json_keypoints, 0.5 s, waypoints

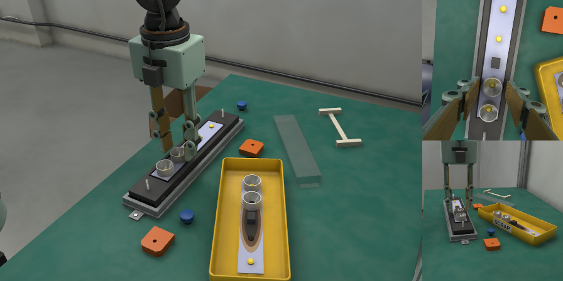R 324 -487 79, 0 0 -100, -1 -100 0, 51. Camera -242 -914 578, 70 42 -57, 49 -87 -4
{"arm": {"points": [323.8, -487.3, 199.0, 324.6, -451.8, 79.0, 323.6, -522.9, 79.1]}}

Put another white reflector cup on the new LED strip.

{"arm": {"points": [312.0, -572.5, 233.0, 305.5, -537.7, 113.0, 317.6, -607.8, 113.1]}}
